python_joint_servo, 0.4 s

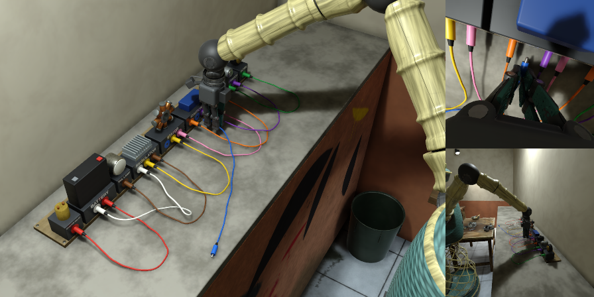R joints 143 32 6 93 -37 -54 19, 776 -456 1065, 1 0 -100, -18 -98 0, 10. Torso joints 669. Base. Camera 286 649 2053, 28 -68 -67, -92 -39 0
arm.servo_j([2.500, 0.553, 0.109, 1.615, -0.641, -0.939, 0.325])
arm.gripper.move(0.010)
torso.move(0.669)
base.move(0.000, 0.000, 0.000)

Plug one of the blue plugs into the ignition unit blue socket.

arm.servo_j([2.480, 0.550, 0.118, 1.585, -0.633, -0.950, 0.315])
arm.gripper.move(0.000)
